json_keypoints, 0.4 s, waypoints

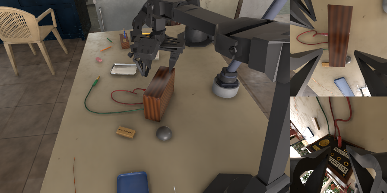R 327 7 94, -15 68 -71, -25 -73 -64, 32. L 269 94 178, -1 -1 -100, -95 33 0, 66. Camera 266 628 545, 8 -73 -68, -100 -6 -5
{"right": {"points": [345.4, -75.2, 180.1, 333.5, 25.7, 111.1, 320.6, -12.1, 77.7]}, "left": {"points": [269.8, 95.9, 298.5, 228.4, 108.2, 178.5, 309.7, 80.2, 178.5]}}

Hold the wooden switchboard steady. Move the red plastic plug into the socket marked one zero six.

{"right": {"points": [344.8, -80.5, 192.4, 333.2, 20.7, 123.8, 320.9, -17.0, 90.0]}, "left": {"points": [268.9, 95.9, 315.7, 228.8, 108.2, 195.3, 309.8, 79.5, 196.1]}}
